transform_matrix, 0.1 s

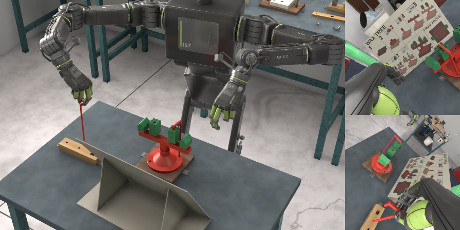R 525 -290 251, 4 -5 -100, 21 98 -4, 2, tips 14 37 124, 24 54 125, 6 53 126, -10 42 56, -22 42 51. L 456 199 240, 0 1 -100, -94 34 0, 63, tips 15 -8 125, 24 -86 125, 6 -85 126, -10 -40 66, -21 -39 60. Base. Camera 1808 512 1327, -74 -27 -61, -34 94 -1
right matrix: -0.978 0.205 0.044 0.525 0.203 0.978 -0.048 -0.290 -0.053 -0.038 -0.998 0.251; gripper: 0.002; thumb: 0.014 0.037 0.124; index: 0.024 0.054 0.125; middle: 0.006 0.053 0.126; ring: -0.010 0.042 0.056; little: -0.022 0.042 0.051
left matrix: -0.341 -0.940 -0.001 0.456 -0.940 0.341 0.009 0.199 -0.008 0.004 -1.000 0.240; gripper: 0.063; thumb: 0.015 -0.008 0.125; index: 0.024 -0.086 0.125; middle: 0.006 -0.085 0.126; ring: -0.010 -0.040 0.066; little: -0.021 -0.039 0.060
base: 0.000 0.000 0.000

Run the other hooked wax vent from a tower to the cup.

right matrix: -0.981 0.189 0.048 0.529 0.188 0.982 -0.034 -0.241 -0.053 -0.025 -0.998 0.249; gripper: 0.001; thumb: 0.014 0.047 0.121; index: 0.023 0.051 0.124; middle: 0.006 0.046 0.123; little: -0.021 0.041 0.052
left matrix: -0.341 -0.940 -0.002 0.456 -0.940 0.341 0.008 0.200 -0.006 0.005 -1.000 0.240; little: -0.022 -0.039 0.060
